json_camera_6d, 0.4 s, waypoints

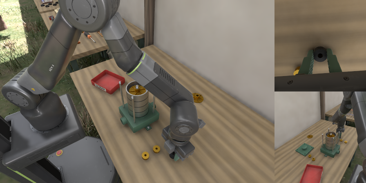R 140 239 591, 4 72 70, 52 58 -62, 27. Camera 604, -4 -72 -70
{"arm": {"position": [0.140, 0.239, 0.591], "rotation": [0.851, -0.388, 0.354, 0.524, 0.580, -0.624], "gripper": 0.027}}

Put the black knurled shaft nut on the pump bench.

{"arm": {"position": [0.140, 0.241, 0.594], "rotation": [0.852, -0.388, 0.352, 0.523, 0.580, -0.625], "gripper": 0.048}}
